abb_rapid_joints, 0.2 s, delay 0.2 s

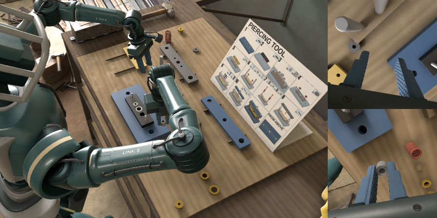R joints 116 44 -113 113 -75 80 4, 415 -179 158, 0 -1 -100, 86 -50 1, 17. L joints 99 25 -105 74 -74 71 -23, 568 93 124, 7 -20 -98, -93 -36 1, 42. Torso joints 426. Base. Camera -61 -720 1065, 43 48 -76, 74 -67 -1
T_ROB_R: MoveAbsJ [115.7,44.3,-112.7,112.8,-75.0,80.0,3.7], vmax, fine, tool0;
T_ROB_R: g_MoveTo 16.8;
T_ROB_L: MoveAbsJ [99.4,24.8,-104.5,73.9,-73.6,71.0,-22.9], vmax, fine, tool0;
T_ROB_L: g_MoveTo 41.8;
Set_torso [425.6];
Set_base [0.0,0.0,0.0];

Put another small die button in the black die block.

T_ROB_R: MoveAbsJ [111.4,27.2,-110.1,104.9,-74.2,76.5,3.0], vmax, fine, tool0;
T_ROB_R: g_MoveTo 0.0;
T_ROB_L: MoveAbsJ [94.4,22.6,-106.0,60.9,-72.9,66.4,-25.8], vmax, fine, tool0;
Set_torso [427.0];
Set_base [-0.1,0.1,0.0];
